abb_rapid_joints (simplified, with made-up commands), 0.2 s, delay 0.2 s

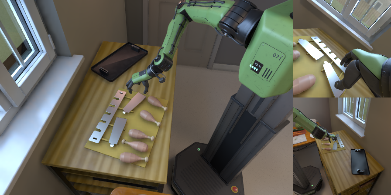R joints -44 68 123 -57 94, 330 -424 126, 8 -5 -100, 81 -58 9, 58, tips 15 10 124, 24 83 125, 6 83 125, -10 40 66. Torso joints 861. Base. Camera 700 198 913, -37 -54 -76, -83 55 1
MoveAbsJ [-43.8,68.3,122.6,-57.3,94.4], v10, fine, tool0;
g_MoveTo 57.8;
Set_thumb [14.8,10.4,124.3];
Set_index [23.5,82.9,125.2];
Set_middle [5.9,83.3,125.4];
Set_ring [-10.2,40.0,66.4];
Set_torso [860.5];
Set_base [0.0,0.0,0.0];

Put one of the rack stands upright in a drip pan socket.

MoveAbsJ [-44.0,68.6,122.6,-57.1,94.8], v80, fine, tool0;
g_MoveTo 57.6;
Set_thumb [15.0,10.6,124.3];
Set_index [23.5,83.1,125.2];
Set_middle [5.9,83.9,125.4];
Set_ring [-10.2,40.0,65.8];
Set_base [0.0,0.0,5.4];
